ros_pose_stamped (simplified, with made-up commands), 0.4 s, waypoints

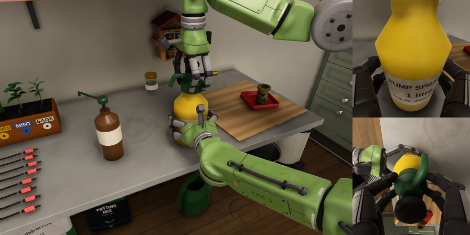R 592 54 194, 0 0 -100, 96 -29 0, 47, tips 19 -32 146, 18 31 146, -18 33 146, -18 -34 146. L 591 54 73, 83 -52 -20, -53 -85 0, 91, tips 19 55 147, 18 -52 147, -18 -52 147, -18 54 147. Base. Camera 185 495 479, 60 -57 -56, -69 -73 0
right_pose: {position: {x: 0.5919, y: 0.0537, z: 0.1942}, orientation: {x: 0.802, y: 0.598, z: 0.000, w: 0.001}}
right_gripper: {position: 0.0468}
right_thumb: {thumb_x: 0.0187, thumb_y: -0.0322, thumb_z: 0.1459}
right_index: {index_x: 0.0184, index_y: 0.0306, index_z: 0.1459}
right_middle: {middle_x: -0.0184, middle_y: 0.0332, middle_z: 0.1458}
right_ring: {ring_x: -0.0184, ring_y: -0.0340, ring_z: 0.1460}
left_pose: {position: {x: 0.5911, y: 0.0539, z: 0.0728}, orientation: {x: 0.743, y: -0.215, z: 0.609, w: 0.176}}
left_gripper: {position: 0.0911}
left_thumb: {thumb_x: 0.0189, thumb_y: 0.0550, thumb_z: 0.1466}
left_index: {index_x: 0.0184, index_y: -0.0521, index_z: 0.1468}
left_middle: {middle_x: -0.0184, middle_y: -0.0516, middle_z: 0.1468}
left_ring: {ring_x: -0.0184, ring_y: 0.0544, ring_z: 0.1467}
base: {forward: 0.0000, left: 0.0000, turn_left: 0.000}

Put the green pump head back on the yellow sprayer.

right_pose: {position: {x: 0.5921, y: 0.0533, z: 0.1913}, orientation: {x: 0.814, y: 0.581, z: -0.001, w: 0.001}}
right_gripper: {position: 0.0587}
right_thumb: {thumb_x: 0.0187, thumb_y: -0.0391, thumb_z: 0.1458}
right_index: {index_x: 0.0184, index_y: 0.0402, index_z: 0.1458}
right_middle: {middle_x: -0.0184, middle_y: 0.0407, middle_z: 0.1458}
right_ring: {ring_x: -0.0184, ring_y: -0.0408, ring_z: 0.1459}
left_pose: {position: {x: 0.5918, y: 0.0542, z: 0.0725}, orientation: {x: 0.743, y: -0.213, z: 0.609, w: 0.176}}
left_gripper: {position: 0.0765}
left_thumb: {thumb_x: 0.0191, thumb_y: 0.0221, thumb_z: 0.1436}
left_index: {index_x: 0.0174, index_y: 0.0010, index_z: 0.1328}
left_middle: {middle_x: -0.0194, middle_y: 0.0034, middle_z: 0.1328}
left_ring: {ring_x: -0.0194, ring_y: -0.0066, ring_z: 0.1317}
base: {forward: -0.0001, left: 0.0000, turn_left: 0.000}
